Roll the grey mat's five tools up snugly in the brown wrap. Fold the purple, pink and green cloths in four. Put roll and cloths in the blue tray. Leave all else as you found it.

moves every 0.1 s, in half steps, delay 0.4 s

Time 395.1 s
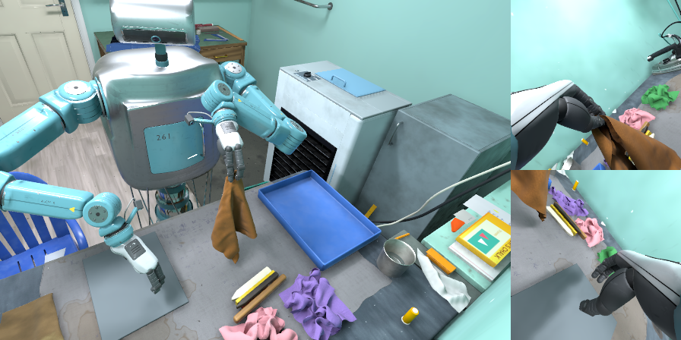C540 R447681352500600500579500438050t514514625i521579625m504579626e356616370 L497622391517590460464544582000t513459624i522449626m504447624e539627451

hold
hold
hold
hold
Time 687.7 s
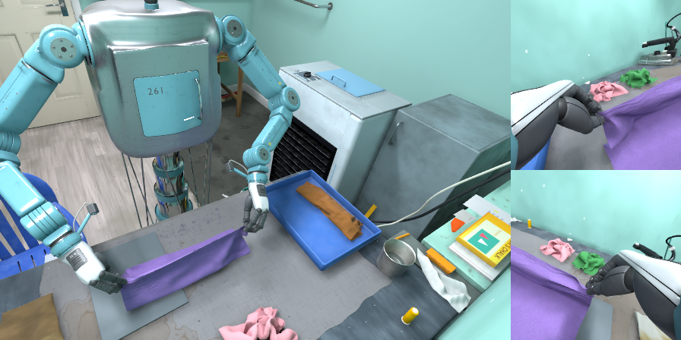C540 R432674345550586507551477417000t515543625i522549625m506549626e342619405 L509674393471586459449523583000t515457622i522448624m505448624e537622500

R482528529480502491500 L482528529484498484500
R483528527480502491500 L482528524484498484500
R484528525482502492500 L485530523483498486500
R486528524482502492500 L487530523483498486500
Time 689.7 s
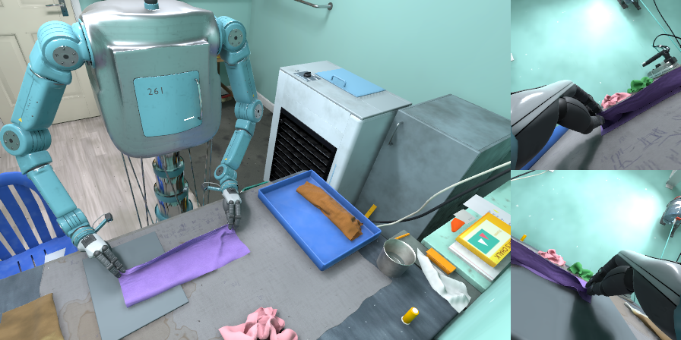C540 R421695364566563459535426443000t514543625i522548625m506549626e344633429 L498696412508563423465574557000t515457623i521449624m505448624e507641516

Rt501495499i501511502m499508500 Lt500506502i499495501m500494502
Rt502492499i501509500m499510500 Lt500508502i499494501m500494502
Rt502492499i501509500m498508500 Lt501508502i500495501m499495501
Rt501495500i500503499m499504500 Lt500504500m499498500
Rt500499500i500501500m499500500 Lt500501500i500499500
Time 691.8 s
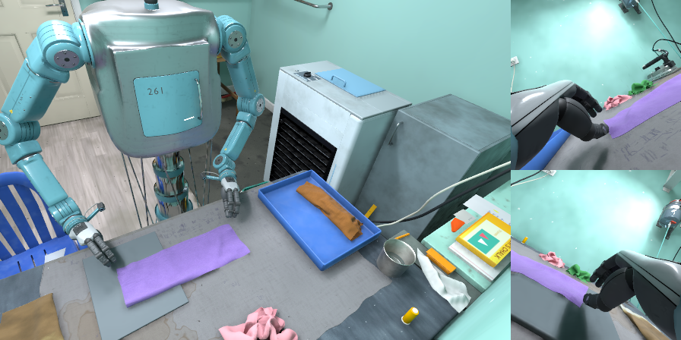C540 R413690371565564459536426443025t515527624i521567625m504567625e335628434 L495691421508563423464574557026t515474624i521433626m504433625e508639526

R497492498503500504500 L499492497506506501500i500499500m500499500
R496484495505500507500 L498484492511512504500t500506500i500494500m500493500
R494478494506500510500 L497476485518518505500t500512500i500488500m500488500
R492474493507502513500 L495472481523524504500t500516500i500484500m500484500
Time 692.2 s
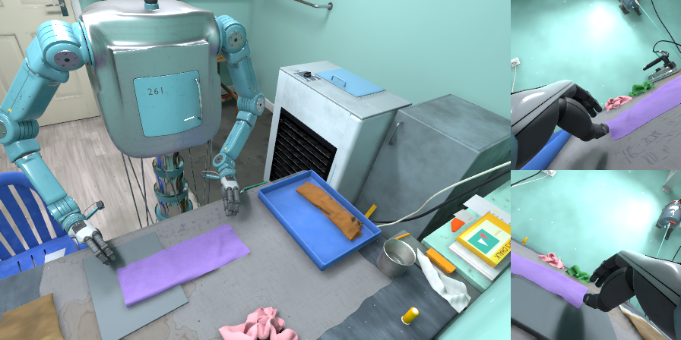C540 R413689371566563459536426443025t515527624i521567625m504567625e334627435 L495690422508563422465575557026t515474624i521433626m504433625e509639527

R491470492508502514500 L492468477524528502500t500518500i500483500m500483500e538482501
R489470491510500515500 L490468476523530499500t500518500i500483500m500483500e549480486
R490472490508500514500 L488472473523530499500t500518500i500483500m500483500
R490474490507500513500 L484478471522530498500t501515499i500487499m500486500
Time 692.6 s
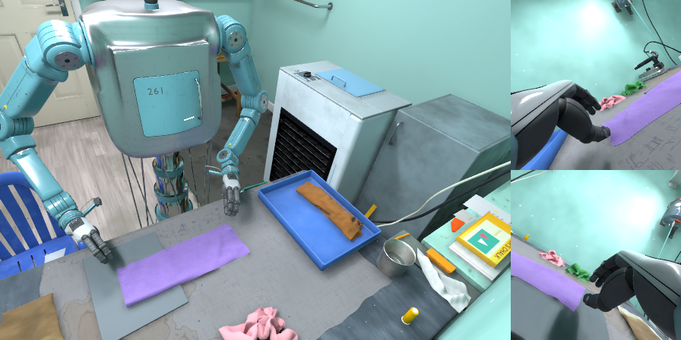C540 R412686370562568461540430440025t515527624i521567625m504567625e331625435 L494687420499570429469567567043t515482625i521424626m504424625e512637528

R489476491507500513500 L484486471523532497500i500493499
R487478490508500511500 L486494472522532494500i500498499
R487482490506500510500 L484498471520532493500t500501500
R486482488506498510500 L481500469520532493500
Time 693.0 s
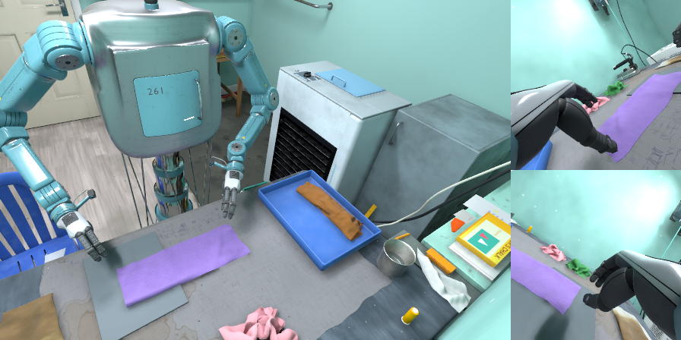C540 R410680368554577465546439436025t515527624i521567625m504567625e327620438 L491681415486581444485555582089t515505625i521400626m504402626e522633525

R486482488506498510500 L480500466519532490500
R486484488505500512500 L479500463518532489500
R486484488505500512500 L478500462516532488500
R485484487506498510500 L476500461516532488500
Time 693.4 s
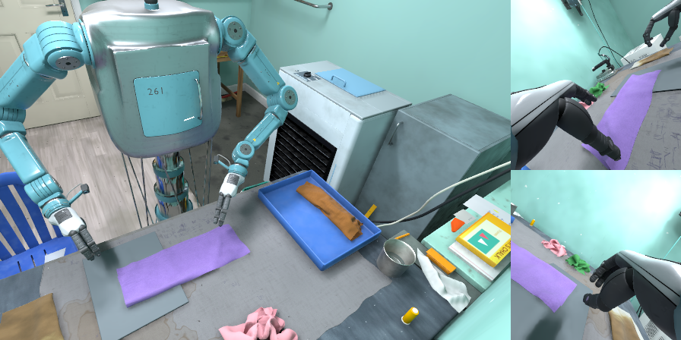C540 R407676367547583470551446433025t515527624i521567625m504567625e325619441 L487680409478589460508542590096t515511623i521400626m504396626e537623509

R486484485504498509500 L472500459514534487500
R486486485504500509500 L471502458512534486500
R486486485504500509500 L471504458511532485500
R486488485505498507500 L471506458511532485500
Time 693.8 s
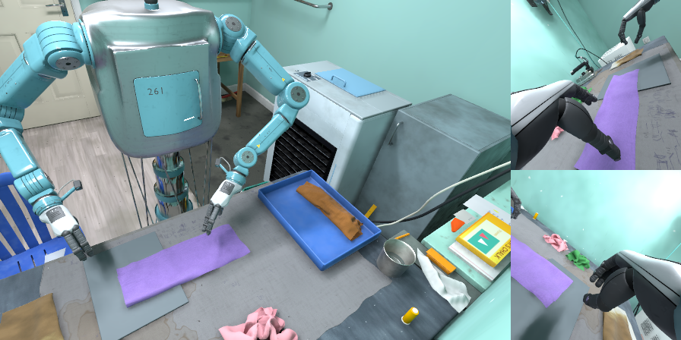C540 R403673364540588473556453432025t515527624i521567625m504567625e324618442 L483681402479595476532530590096t515511623i521401626m504396626e543611486

R484490484505498507500 L468508455508534486500
R482492483503500506500 L467510452506534485500
R484492484503500506500 L466512454505534487500
R486492485503498506500 L467512456505532487500e403494448
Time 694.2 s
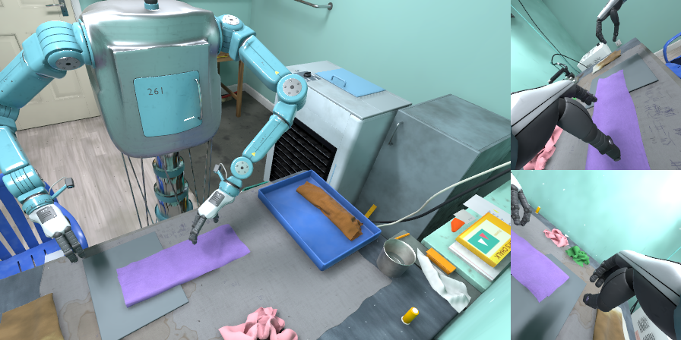C540 R400670361535591477560459431025t515527624i521567625m504567625e322616440 L477682394484598489556518581096t515511623i521401626m504396626e537595462

R487494486 L471510465501526489500
R490498490501500503500 L479510477502518492500
R494500494 L489506487500510496500
L496502495
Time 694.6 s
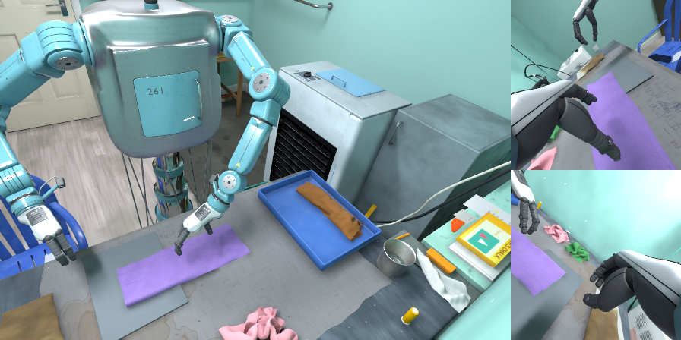C540 R397668358531593479562464430025t515527624i521567625m504567625e320612435 L471684386491600496573509567096t515511623i521401626m504396626e518585444

hold
hold
L499514497499502502500t500497501i500497499e501526507
L496528495499504502500t500491502i500501500m500502500e493546512
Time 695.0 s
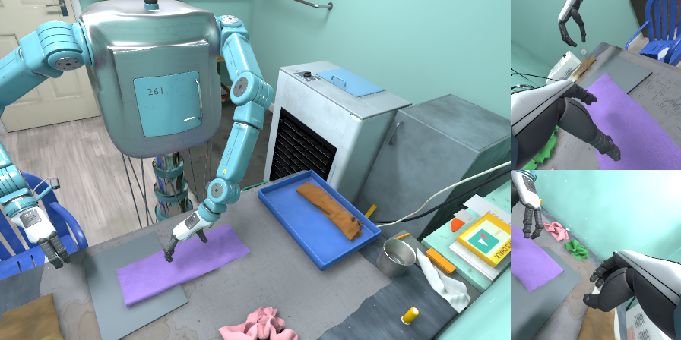C540 R395668356529594480563466430025t515527624i521567625m504567625e319609432 L467686380497600498583503556096t515511623i521401626m504396626e506588439

L496534495499504502500t500497501i500497499m501500500e485554514
L496532495499504502500t500493502i500501500m500503500e480550514
L497532496499502502500t500504499i500494499m500501500
L499528497
L499518497
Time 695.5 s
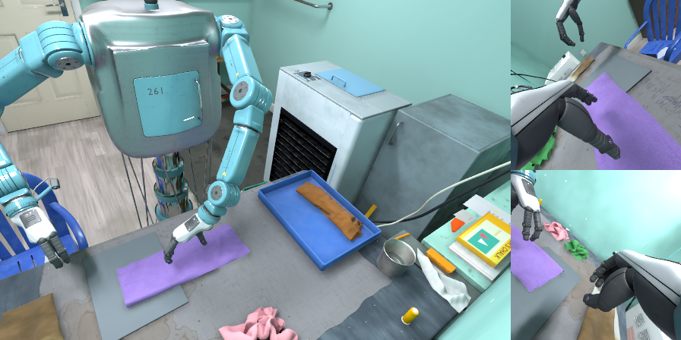C540 R395668356529594480563466430025t515527624i521567625m504567625e319609432 L466688379496600498584504555093t515507625i521402626m504396626e505592440

L500512500
L500510500
L500510500
L500508500
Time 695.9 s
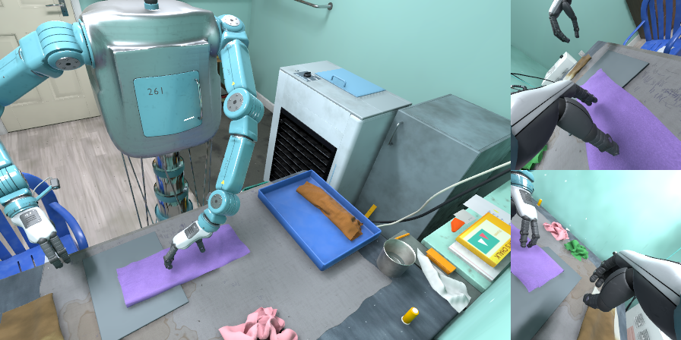C540 R395668356529594480563466430025t515527624i521567625m504567625e319609432 L466695379495600497585505553092t515507625i521401626m504398626e500602443

L500508500
hold
L500502500
hold
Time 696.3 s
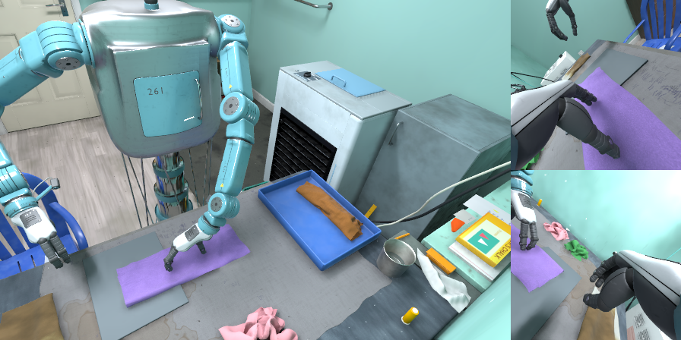C540 R395668356529594480563466430025t515527624i521567625m504567625e319609432 L466697379495600497585505553095t515509624i521399626m504398626e498605444

hold
L500502500
L500504500t500497501i500499500m500502500
L497504498i500498500m500500499
L495502497t500493502i500502501m500501500
L493500496499500502500t500497500i500502500m500504500
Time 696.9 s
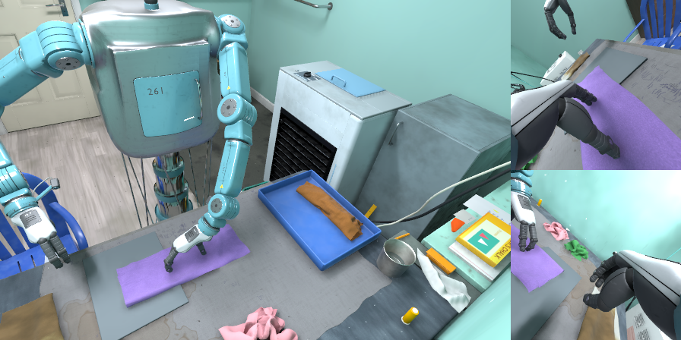C540 R395668356529594480563466430025t515527624i521567625m504567625e319609432 L466698379495600497585505553095t515509624i521399626m504398626e496607445

L495500497i500505499m500505500
L495500497t500500499i500502499m500505500
L495500497t500498499i500503499m500505500
L494500494499500502500t500497499i500505500m500505500
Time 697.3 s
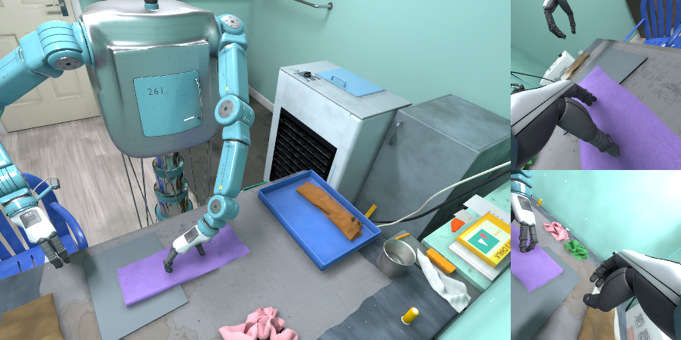C540 R395668356529594480563466430025t515527624i521567625m504567625e319609432 L465699378495600497585505553091t515505625i521399626m504399625e494608445

L493500496t500496500i500506500m500505500
L494500499t499495500i500506500m500505500
L495498497t499494500i500506500m500505500
L494498499499500502500i500506500m500505500
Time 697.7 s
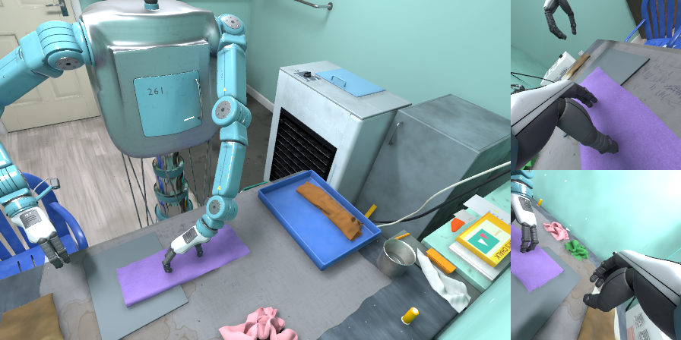C540 R395668356529594480563466430025t515527624i521567625m504567625e319609432 L464699378495600497585506553083t516502625i521404625m504405625e492610446

L494498499t500495500m500504500
Lm500501500
Lt501490500i500507500m500503500
Lt501483499i500512499m500506499
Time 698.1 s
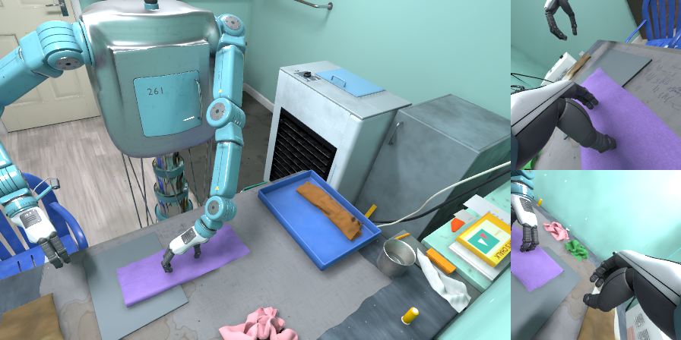C540 R395668356529594480563466430025t515527624i521567625m504567625e319609432 L463699377494600496584507553070t515497624i521412625m504411625e488612447

Lt500501500i500499500m500501500
Lt500506500
hold
Lt500502500i500499500m500501500
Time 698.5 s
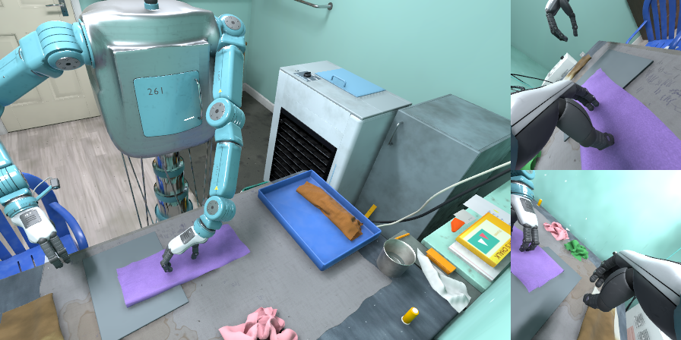C540 R395668356529594480563466430025t515527624i521567625m504567625e319609432 L462698377493600496584508553059t515491624i521417625m504415625e488612447

Lt500505500i500495500m500495500e515494497
L501494503t500510500i500490500m500490500
L503490504t500515500i500485500m500485500
L507490504502500497500t500517499i500484500m500483500
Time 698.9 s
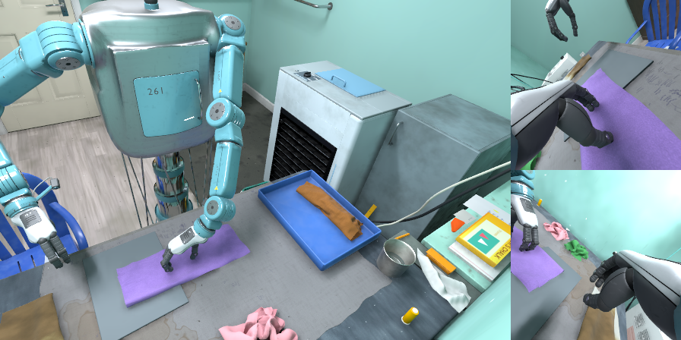C540 R395668356529594480563466430025t515527624i521567625m504567625e319609432 L462698377493600496584508553057t515489624i521417625m504417625e488612447

L509494508t500513499i500488499m500487500
L516496512502500497500
L517496510
hold
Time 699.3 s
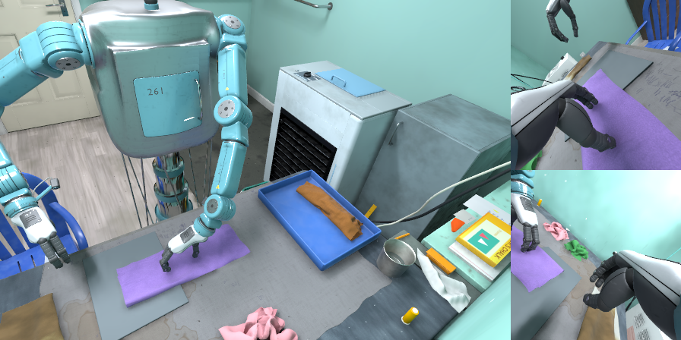C540 R395668356529594480563466430025t515527624i521567625m504567625e319609432 L462697377493600496584508553078t515499625i521406625m504407625e495608445

hold
hold
R500498500
Le507500499
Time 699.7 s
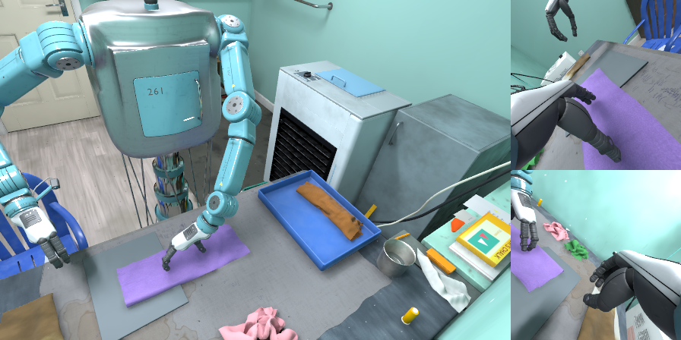C540 R395668356529594480563466430025t515527624i521567625m504567625e319609432 L465696379496600497585505553096t515512623i521394624m504394626e501604444

Re496506500 L500498500e519498495
Re494512499 Le528494491
R500498500e493516501 Le531492485
Re494522503 Le531492485
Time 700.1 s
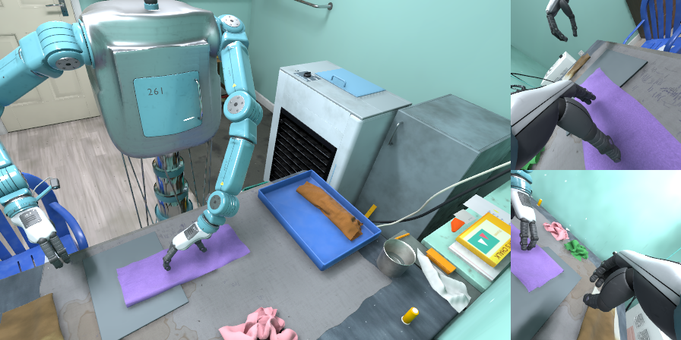C540 R395668356529594480563466430025t515527624i521567625m504567625e319609432 L465696379495600497585505553096t515512623i521394624m504394626e501604444

Re494524503 Le530494487
R500500500e495522502 Le526496487
Re496520500 L500500500e520496488
R500502500e496518500 Le515498490
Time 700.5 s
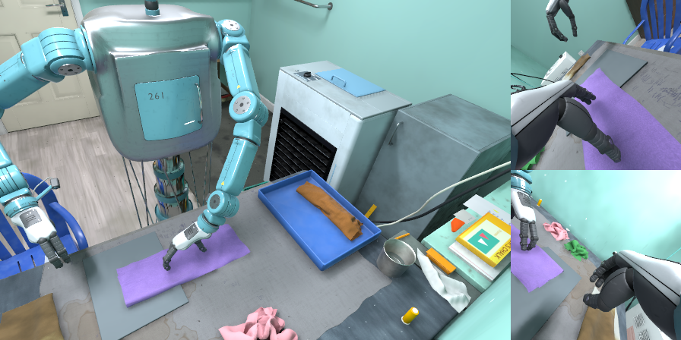C540 R395668356529594480563466430025t515527624i521567625m504567625e318611432 L465696379496600497585505553096t515512623i521394624m504394626e506603442

Re497514501 L500502500e510500494
Le506502497
hold
hold
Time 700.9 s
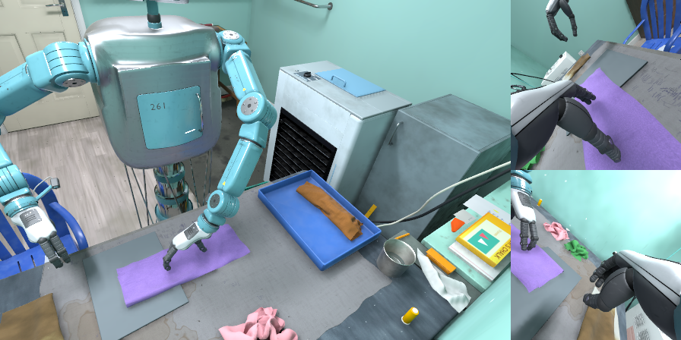C540 R395668356529594480563466430025t515527624i521567625m504567625e317616433 L465696379496600497585505553096t515512623i521394624m504394626e511602439

hold
L499508502
L499514502
L500516500
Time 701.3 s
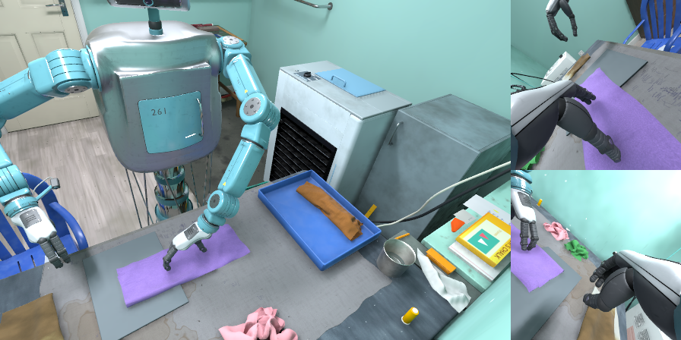C540 R395668356529594480563466430025t515527624i521567625m504567625e316618433 L465696379495600497585505553096t515512623i521394624m504394626e513602438

L500512500e498518503
L500510500e500518504
L500508500e500514504
L502508501e501512503
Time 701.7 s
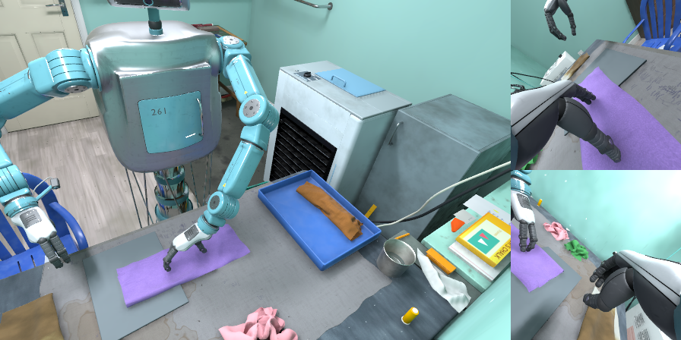C540 R395668356529594480563466430025t515527624i521567625m504567625e316618433 L465698379495600497585505553096t515512623i521394624m504394626e513603439

L500510500e499510502
Le496508500
hold
hold
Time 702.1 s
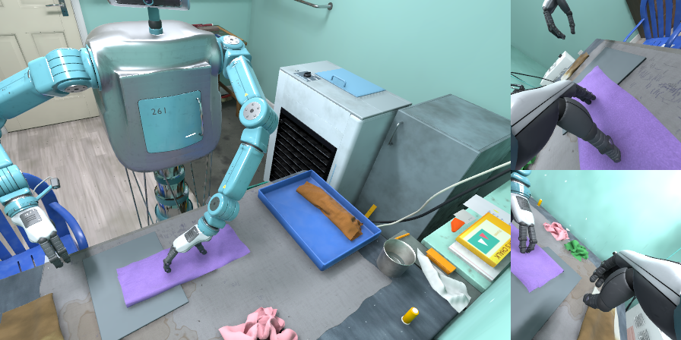C540 R395668356529594480563466430025t515527624i521567625m504567625e316618433 L465699379495600497585506553096t515512623i521394624m504394625e513606440

hold
L498506499t500496501m499501500
L497506498t500489504i500505502m499504501
L495506497t500476505i500514504m500509501
L495506497t501462503i500523504m500514501e491510500
L495506497t501459500i499525503m500515500e495512502
